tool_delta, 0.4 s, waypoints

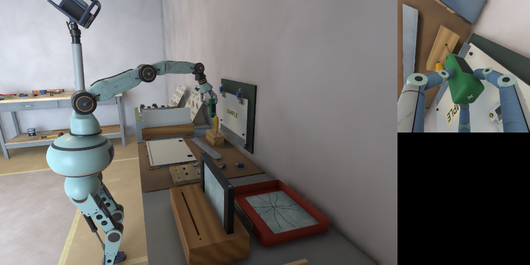R 84 298 1617, 38 92 11, 89 -39 22, 43, tips 0 -27 146, 23 15 146, -28 19 146. Base. Camera 1374, -1 30 95, 100 2 0

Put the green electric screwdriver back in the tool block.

R501496507500499503485t499513495i464489479m542485475 B500500500
